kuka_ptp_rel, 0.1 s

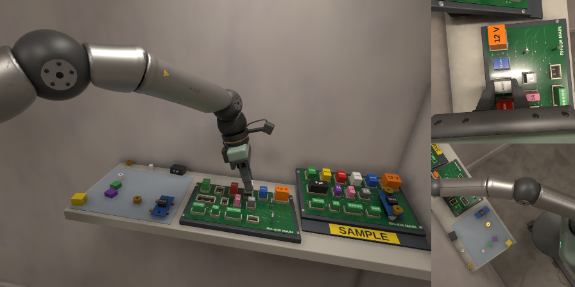R joints 8 60 10 52 -28 57 58, 784 -100 54, 22 -26 -94, -76 -65 0, 27. Torso joints 509. Base. Camera 323 -486 401, 61 70 -37, 77 -63 6

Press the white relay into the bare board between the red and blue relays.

GRIP(0.0)
